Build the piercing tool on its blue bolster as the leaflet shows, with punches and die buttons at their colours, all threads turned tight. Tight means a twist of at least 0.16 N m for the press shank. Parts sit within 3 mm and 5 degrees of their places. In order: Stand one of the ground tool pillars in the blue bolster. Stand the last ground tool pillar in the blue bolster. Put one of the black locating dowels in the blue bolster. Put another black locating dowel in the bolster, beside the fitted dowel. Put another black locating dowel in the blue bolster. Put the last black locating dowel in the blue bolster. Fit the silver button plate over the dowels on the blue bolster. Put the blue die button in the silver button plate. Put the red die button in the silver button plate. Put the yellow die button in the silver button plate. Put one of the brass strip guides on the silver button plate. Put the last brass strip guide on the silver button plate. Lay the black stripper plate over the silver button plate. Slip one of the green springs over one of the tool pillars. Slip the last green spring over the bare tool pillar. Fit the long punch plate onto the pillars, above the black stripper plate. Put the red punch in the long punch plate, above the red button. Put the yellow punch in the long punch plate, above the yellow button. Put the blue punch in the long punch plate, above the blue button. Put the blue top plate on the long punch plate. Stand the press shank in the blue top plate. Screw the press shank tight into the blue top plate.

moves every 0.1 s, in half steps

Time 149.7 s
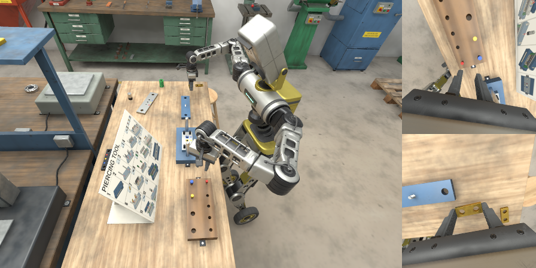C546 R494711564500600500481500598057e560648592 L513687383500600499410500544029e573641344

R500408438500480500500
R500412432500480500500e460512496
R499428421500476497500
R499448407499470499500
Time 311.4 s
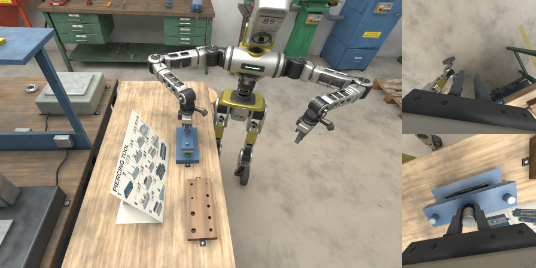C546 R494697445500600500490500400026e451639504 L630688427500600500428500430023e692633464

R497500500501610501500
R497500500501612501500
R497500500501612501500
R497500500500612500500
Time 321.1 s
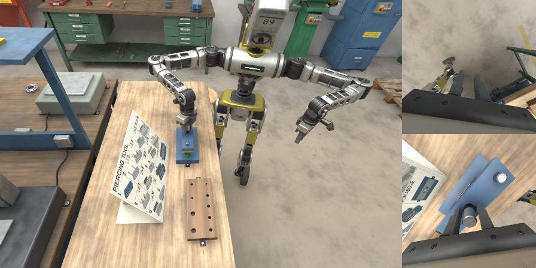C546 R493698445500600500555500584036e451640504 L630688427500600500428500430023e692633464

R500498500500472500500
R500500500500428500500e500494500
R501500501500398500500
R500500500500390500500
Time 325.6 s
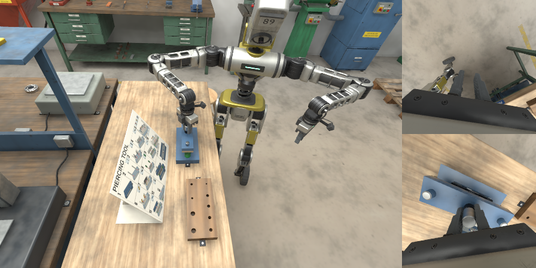C546 R494698445500600500559500419026e451638504 L630688427500600499428499430023e693633464

R497500500501612501500
R497500500500612503500
R497500500500612503500e501496496
R497500500501610501500
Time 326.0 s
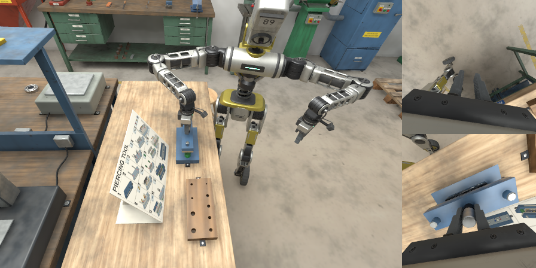C546 R494698445500600500481500402026e451638504 L630688427500600500428500430023e693633464

R497500500501610501500
R497500500501612501500
R497500500501612501500
R497500500501612501500e499496501
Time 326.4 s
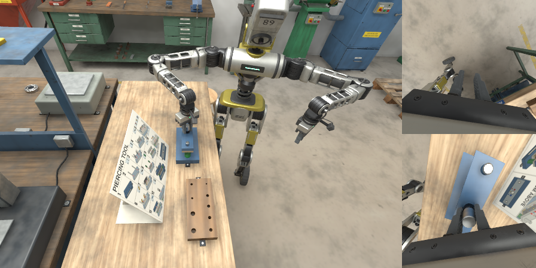C546 R494698445500600500416500446026e451639504 L630688427500600500429500430023e693633464

R497500500500610500500
R497500500500610500500
R497500500501612501500
R499498501501612501500
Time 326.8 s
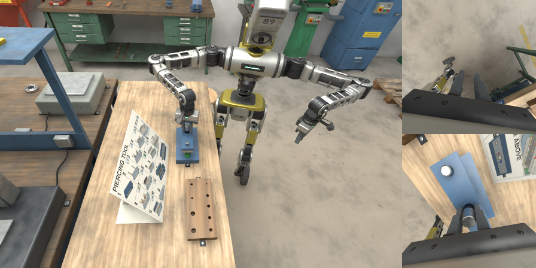C546 R494698445500600500403500524026e451639504 L630688427500600500428500430023e692633464

R499498501500612500500e501500499
R499498501500610500500
R499498501500610500500
R499498501500612500500
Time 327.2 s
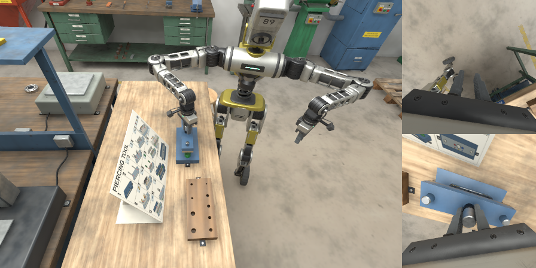C546 R494698445500600500451500587026e451640504 L630688427500600500428500430023e692633464

R500498500501612501500e501496496
R500498500501610501500
R500498500500610500500
R500498500500612500500
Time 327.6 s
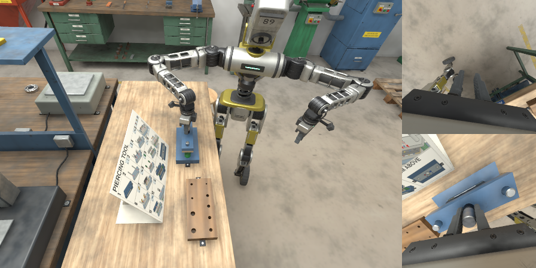C546 R494698445500600500529500596026e451640504 L630688427500600500428500430023e692633464

R499498499501584501500
R499498499501540501500
hold
R499498499500500500500
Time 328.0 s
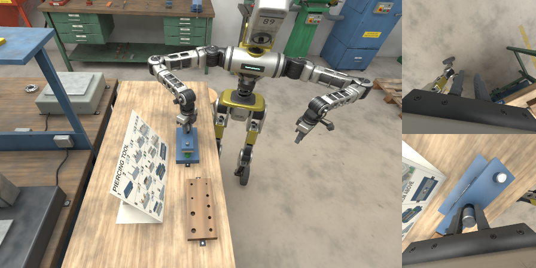C546 R494698445500600500555500584026e451640504 L630688427500600500428500430023e693633464

hold
R499498499500498500510
hold
hold
R501500501500472500500
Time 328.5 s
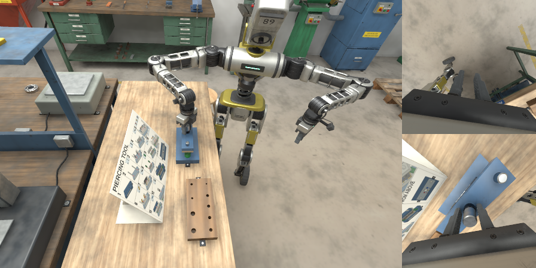C546 R493698445500600500554500584036e451640504 L630688427500600500428500430023e692633464

R501500501500430500500e499494501
R500500500500404500500
R500500500500396500500
R500502500500394500500
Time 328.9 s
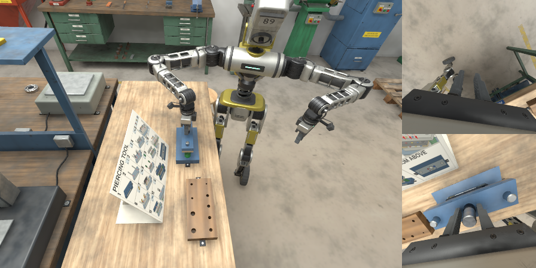C546 R493698445500600500497500600036e451640504 L630688427500600500428500430023e693633464

R500500500500394500500e499496501
R500500500500394500500
R500500500500394500500
R500500500500394500500
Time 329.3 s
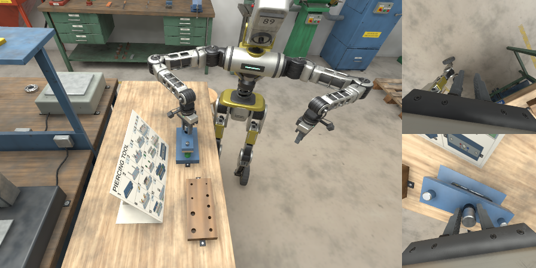C546 R494698445500600500427500569036e451639504 L630688427500600500428500430023e693633464

R500500500500394500500e501492496
R500500500501394501500
R500500500500394500500
R500500500501394499500
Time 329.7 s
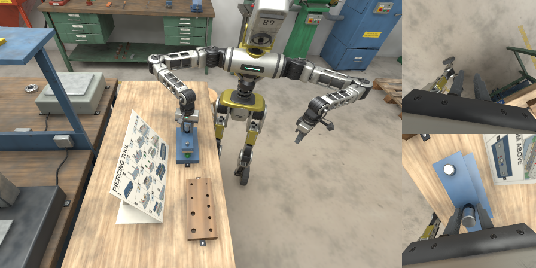C546 R494698445500600500400500498036e451639503 L630688427500600500428500430023e693633464

R499500501500394500500
R500500500500392500500
R500500500500394500500e500496500
R500500500500394500500
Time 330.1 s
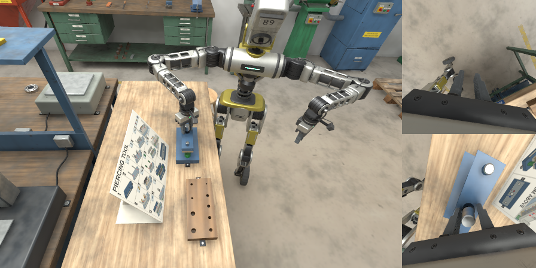C546 R493698445500600500430500428036e451639504 L630688427500600500429500430023e693633464

R500500500500394500500
R500500500500394500500
R500500500500394500500
R500500500500394500500e500496500
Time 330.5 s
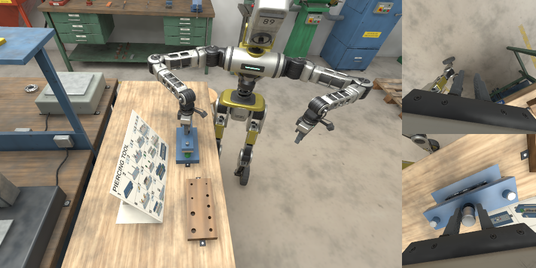C546 R493698445500600500501500400036e451639504 L630688427500600500428500430023e692633464

R500500500500394500500
R500500500500394500500
R500500500500394500500
R500500500500420500500
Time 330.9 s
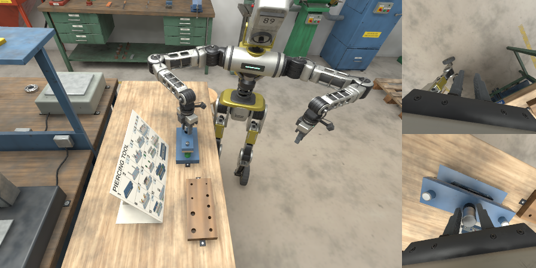C546 R493698445500600500571500429036e451639504 L630688427500600500428500430023e692632464

R500502500500462500500e499496501
hold
hold
R500500500500502500464
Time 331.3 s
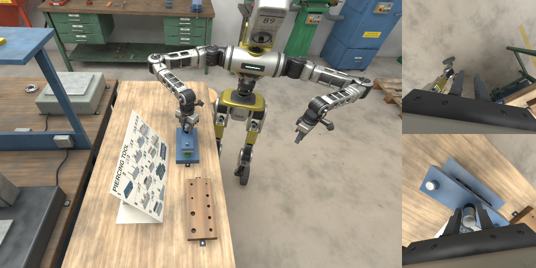C546 R493698445500600500582500442036e451638503 L630688427500600500428500430023e693632464

hold
R500500500500500500500
hold
hold
R500500500500528500500
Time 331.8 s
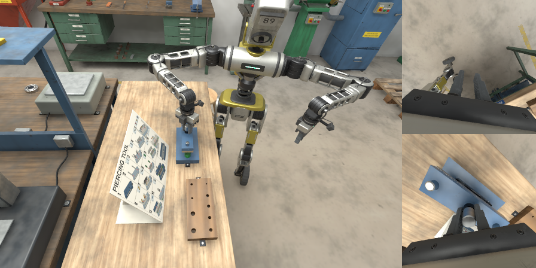C546 R494698445500600500581500442026e451638503 L630688427500600500428500430023e693632464

R500500500500572500500
R500500500500600500500
R500500500500608500500e499498501
R500500500500608500500
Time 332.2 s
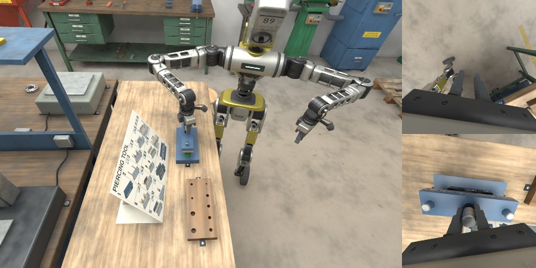C546 R494698445500600500531500405026e451638504 L630688427500600500428500430023e693632464

R500500500500608500500
R500500500500610500500
R500500500500610500500e500500500
R500500500500610500500
